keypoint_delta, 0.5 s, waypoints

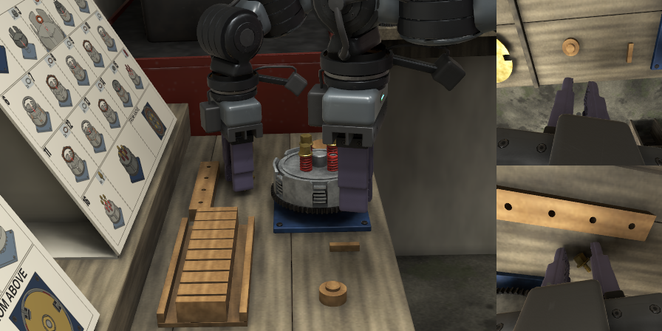R -35 447 998, 0 100 0, -30 0 95, 29. L 96 349 720, 0 100 0, 30 0 95, 17. Base. Camera 468, -2 40 92, 100 5 0

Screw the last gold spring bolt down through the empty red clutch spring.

R500474501500500499500500499 L500500500 B500500500
